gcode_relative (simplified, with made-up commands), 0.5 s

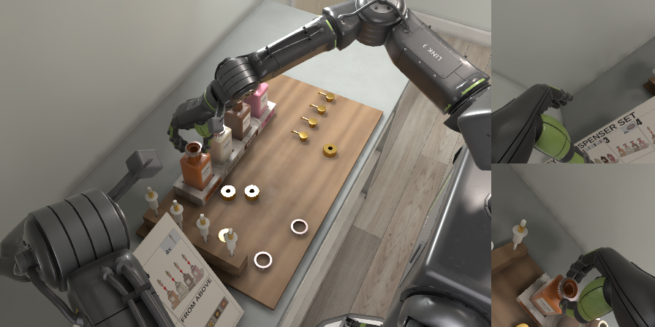R 593 -48 163, -2 1 -100, 95 31 -2, 33, tips 15 23 124, 23 71 125, 6 71 125, -11 43 57, -22 42 52. L 467 356 411, 0 0 -100, -100 0 0, 96, tips 15 12 123, 21 -106 124, 4 -106 125, -13 -107 122, -28 -104 102. Base. Camera 158 455 920, 32 -54 -78, -86 -51 -1

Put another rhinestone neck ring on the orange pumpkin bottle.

T1 G91 G1 X0.2 Y-0.5 Z-18.6 A0.0 B0.0 C0.0 S17.6
